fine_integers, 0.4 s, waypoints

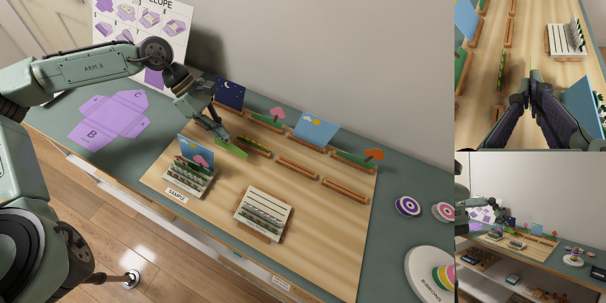R 663 -4 117, 14 -69 -71, -98 -20 0, 1. Base. Camera 382 -220 583, 44 31 -84, 64 -76 6
66308,-404,11741,19557,-16010,8140,123,0,0,0

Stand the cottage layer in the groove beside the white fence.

60992,-13130,11732,19781,-16111,7895,1,0,0,0
